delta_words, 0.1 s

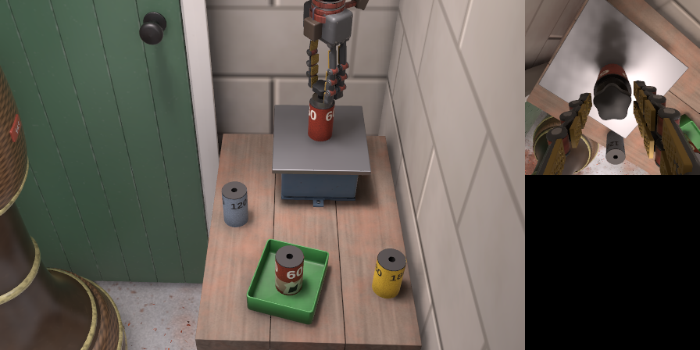R 118 715 1018, 1 100 0, 59 0 -81, 52. Camera 976, -1 69 72, 100 1 0

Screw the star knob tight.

R right 0 ccw 29
